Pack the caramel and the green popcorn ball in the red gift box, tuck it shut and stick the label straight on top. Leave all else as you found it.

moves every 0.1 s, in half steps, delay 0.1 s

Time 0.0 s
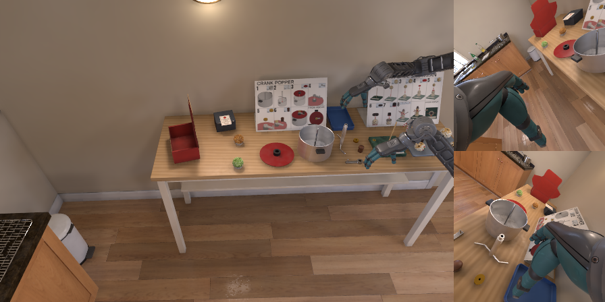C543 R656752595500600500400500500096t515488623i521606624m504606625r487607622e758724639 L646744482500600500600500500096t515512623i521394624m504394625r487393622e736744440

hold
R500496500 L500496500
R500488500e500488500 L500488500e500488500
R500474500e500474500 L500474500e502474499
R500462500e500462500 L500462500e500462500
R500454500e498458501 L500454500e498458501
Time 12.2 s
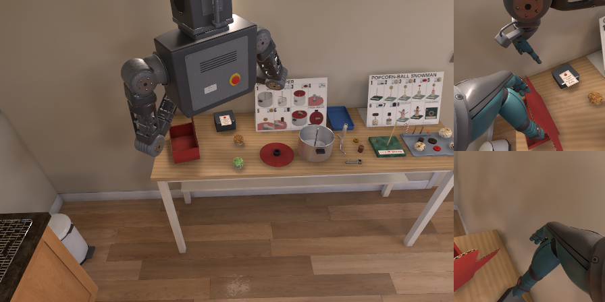C543 R445728628498600503446496584096t515488623i521606624m504606625r487607622e548701591 L450719575510598483520482404083t515502625i521404625m504404625r488403622e408714495

L614554526500532494500
L610564532505534496500
L601574537508534499500
L595582539510536498500e501492545
L584590537514538499500e474488560
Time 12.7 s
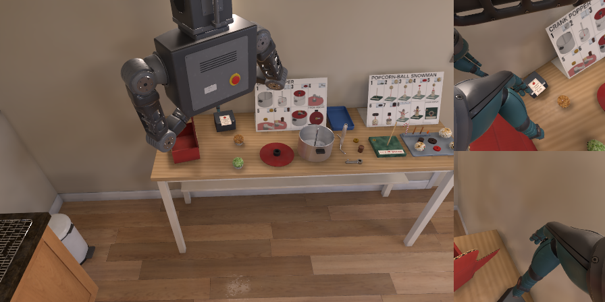C543 R445728628498600503446496584096t515488623i521606624m504606625r487607622e548701591 L480736582507598482490483402083t515502625i521404625m504404625r488403622e415713505

L572600536517536500500e458480577
L559612528518534501500e468478566
L544618523518532501500e494486539
L533620513515526500500e512496514
L523614508511520500500e527502498
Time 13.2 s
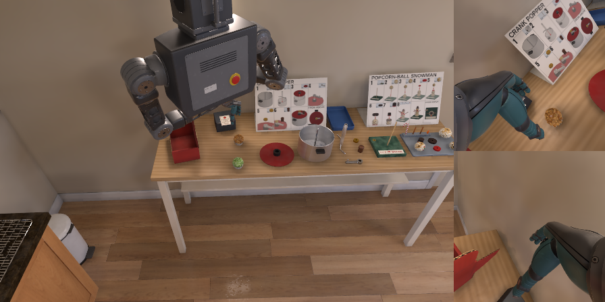C543 R445728628498600503446496584096t515488623i521606624m504606625r487607622e548701591 L497765589500600495459496409083t515502625i521404625m504404625r488403622e412709518

L510594504508512499500
L503568503
L496538501502502499500
L498512501
hold
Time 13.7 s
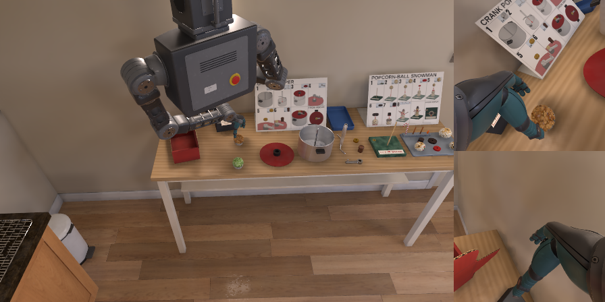C543 R445728628498600503446496584096t515488623i521606624m504606625r487607622e548701591 L499783590500600500452500412083t515502625i521404625m504404625r488403622e417709517

hold
L500510496507508495500
L500524489514518492500t500496500i500505500m500505500r500505500
L497540486516520491500
L498546490514518492500t500491500i500510500m500510500r500510500
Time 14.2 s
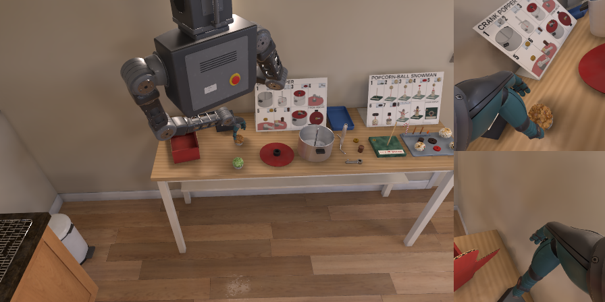C543 R445728628498600503446496584096t515488623i521606624m504606625r487607622e548701591 L499788589505600507443509418076t515499625i521408625m504408625r488407622e414710516

L501546493509514494500t500495500i500505500m500505500r500505500
L500538496505508496500i500505500m500505500r500505500
L500522500t500497500
Lt500497500m500502500r500502500
Lt500499500i500501500
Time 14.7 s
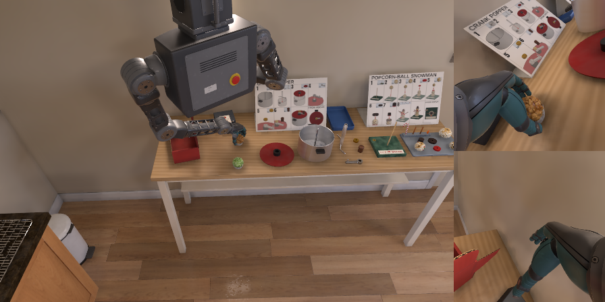C543 R445728628498600503446496584096t515488623i521606624m504606625r487607622e548701591 L499796588509599511438514423063t515493625i521415625m504415625r488414622e416710515

Lt500495500i500504500m500503500r500507500
Lt500496500i500505500m500505500r500505500
Li500505500m500505500r500505500
Lt500496500i500505500m500505500r500505500
Li500505500m500505500r500505500
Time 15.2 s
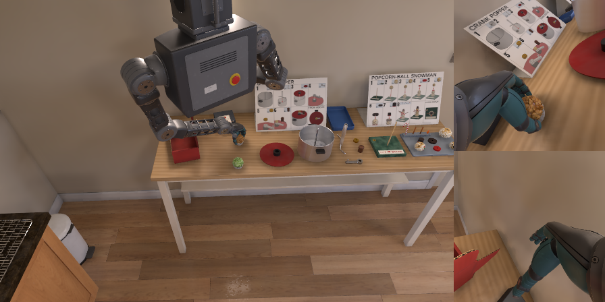C543 R445728628498600503446496584096t515488623i521606624m504606625r487607622e548701591 L499796588509599511438514422053t515489625i521421625m504420625r488421622e416710515

Lt500501500i500505500m500501500r500505500
Lt500496500i500502500
Lt500490499i500503499m500501499
Lt500485498i500505499m500503499
Lm500504499
Lt501487498i500509499m500507499r500502500
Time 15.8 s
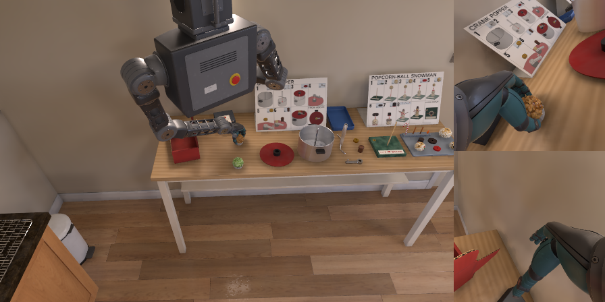C543 R445728628498600503446496584096t515488623i521606624m504606625r487607622e548701591 L499796588509599511438514422050t515486624i521422625m504421625r488426622e416710515

Lr500503500
hold
R500504500 L500496500
R500524500 L499474498
R500548500 L496448491
R500572500 L487428468
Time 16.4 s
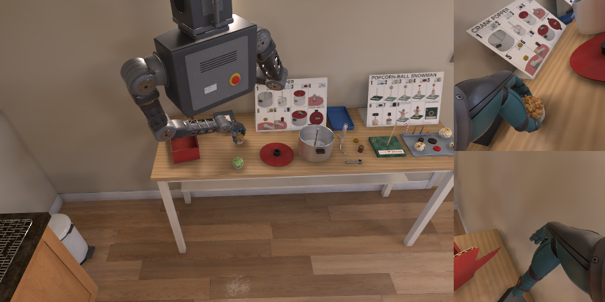C543 R445733629498600503446496584096t515488623i521606624m504606625r487607622e548701589 L499790587509599511439514422049t516486624i521423625m504422625r488429622e412710514

R499584498 L475422443503502501500e426506456
R499574498 L463428418505502502500e421504437
R500554500 L452438403505500502500e422502419
R500530500 L449448393505500502500e425496409
L444454391505500502500e428486406
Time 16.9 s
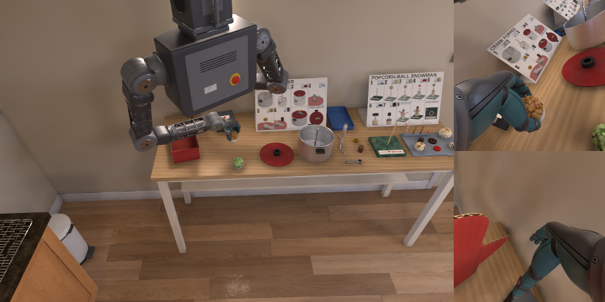C543 R445749628498600503446496584096t515488623i521606624m504606625r487607622e549703585 L489772566508599515438517424049t516486624i521423625m504422625r488429622e391711496

L437456396505500502500e429476403
L432460396506498504500e431466403
L428462400504498505500
L422460406503498503500
L411460417503496503500
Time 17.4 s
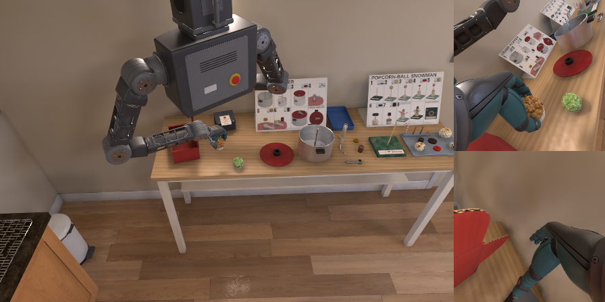C543 R445749628498600503446496584096t515488623i521606624m504606625r487607622e549703585 L470760539505598520438519424049t516486624i521423625m504422625r488429622e372700471

L403458429503496503500
L397458457501496504500
R500500500 L396462488500494504500e432412469
L400472525498492501500e439426499
R500500500 L406482557495494498500
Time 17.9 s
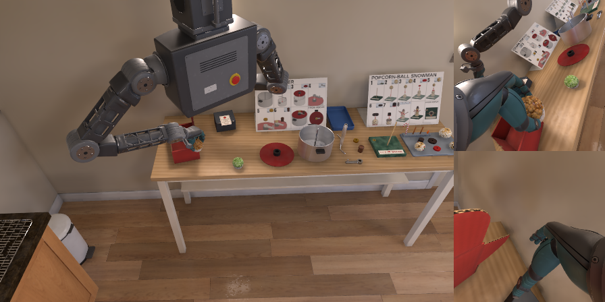C543 R445749628498600503446496584096t515488623i521606624m504606625r487607622e549703585 L443750532502598521442518421049t516486624i521423625m504422625r488429622e353677458

L418498587493494499500t499487499i499508499
L431516603492494497500
L448540607493496494500
L460560604493498494500
L472582591494498496500
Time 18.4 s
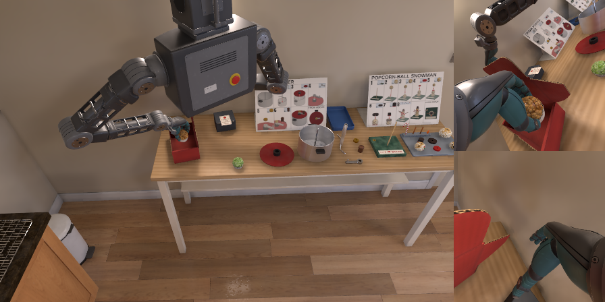C543 R445749628498600503446496584096t515488623i521606624m504606625r487607622e549703585 L426757558505599514446515417049t515487624i521424625m504422625r488429622e347678475

L478598575497498497500e517540575
L487610553497498497500
L493612535
L498598516
L498578505500500500500
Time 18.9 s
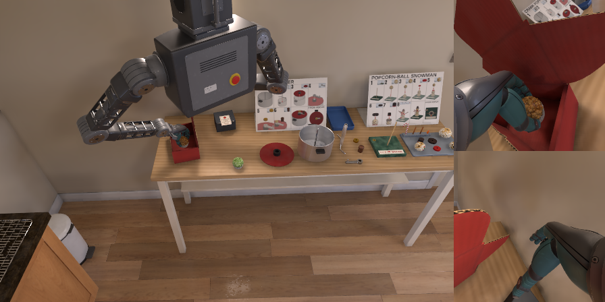C543 R445749628498600503446496584096t515488623i521606624m504606625r487607622e549703585 L422785571507599512447514416049t515487624i521424625m504422625r488429622e356690489

L498560501
L500548500t500490499i500506499m500504499
L502526499t500497500i500502500m500501500
Lt500501500i500499500m500499500r500499500
Lt500503500i500497500m500497500r500496500
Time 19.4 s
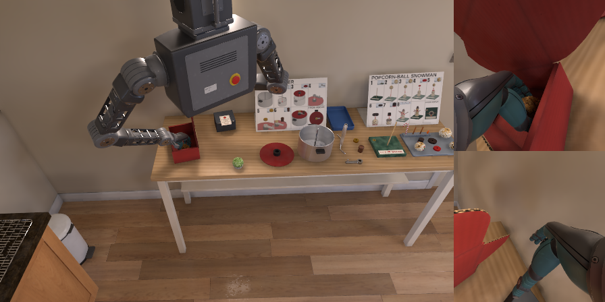C543 R445749628498600503446496584096t515488623i521606624m504606625r487607622e549703585 L422795571507599512447514416051t515488625i521423625m504421625r488429622e361695491

L500500500t500505500i500495500m500495500r500494500
Lt500508500i500489500m500491500r500485500
Lt500505500i500492500m500493500r500487500
Lt500502500
hold
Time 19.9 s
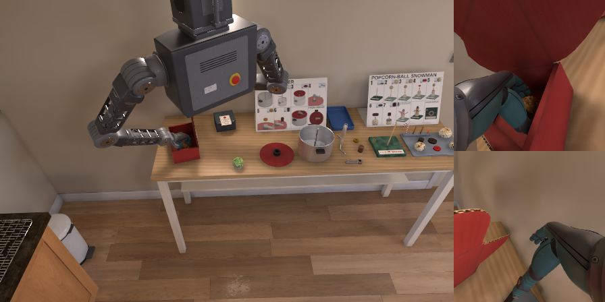C543 R445749628498600503446496584096t515488623i521606624m504606625r487607622e549703585 L422795571507599512447513416068t515495625i521413625m504412625r488413622e361695491

Lt500499500r500499500
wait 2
L500472500
L500442500t500506500i500494500m500494500r500493500
L497420499t500508500i500492500m500492500r500491500
L498406494i500493500
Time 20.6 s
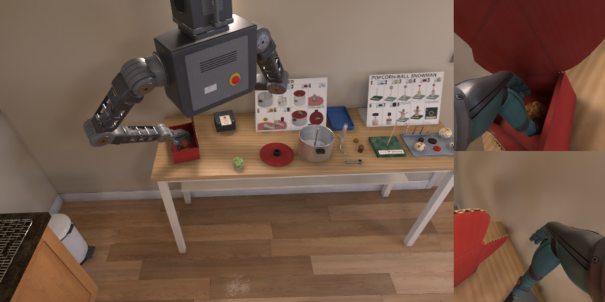C543 R445749628498600503446496584096t515488623i521606624m504606625r487607622e549703585 L422784571507599512447514416076t515499625i521407626m504407625r488406622e356690489

L499392481501502497500
L499384466501504497500
L503390443504506499500e457434451
L510400427504508499500
L524420410503510497500
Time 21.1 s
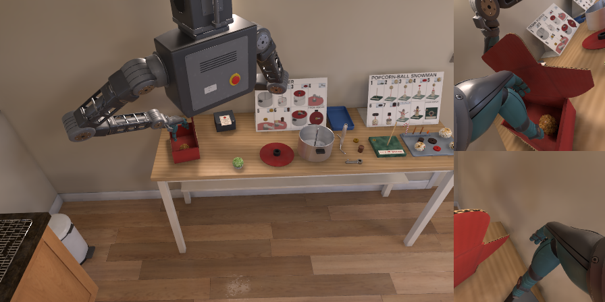C543 R445749628498600503446496584096t515488623i521606624m504606625r487607622e549703585 L423755559509599514444516419083t515502624i521404625m504404625r488403622e344674478

L543438408503510497500
L568464412500512500500
L589484428498514501500
L607504451498514501500
L618520468496512501500
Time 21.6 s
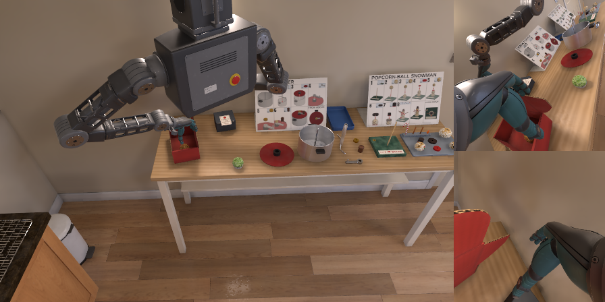C543 R445749628498600503446496584096t515488623i521606624m504606625r487607622e549703585 L442747539511599513435517426083t515502624i521404625m504404625r488403622e348676468

L623532485496510501500e563596550
L621540497496510501500
L617546507496508501500
L615554512496508501500
L610562516497508503500
